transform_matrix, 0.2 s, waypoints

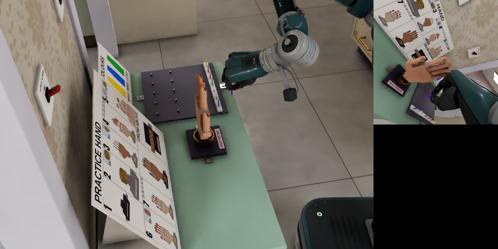R 478 -2 174, 21 -47 -86, 98 12 18, 0, tips 15 41 124, 17 52 126, 6 44 65, -9 40 58, -21 40 53. Base. Camera 527 902 905, 6 -72 -69, -100 -3 -6
matrix: -0.018 0.978 0.210 0.478 0.875 0.117 -0.470 -0.002 -0.484 0.175 -0.857 0.174; gripper: 0.000; thumb: 0.015 0.041 0.124; index: 0.017 0.052 0.126; middle: 0.006 0.044 0.065; ring: -0.009 0.040 0.058; little: -0.021 0.040 0.053
base: 0.000 0.000 0.000

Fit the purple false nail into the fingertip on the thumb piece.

matrix: -0.032 0.976 0.216 0.485 0.876 0.132 -0.464 0.048 -0.482 0.174 -0.859 0.197; thumb: 0.016 0.052 0.120; index: 0.018 0.041 0.121; middle: 0.006 0.044 0.063; ring: -0.010 0.041 0.056; little: -0.021 0.041 0.051
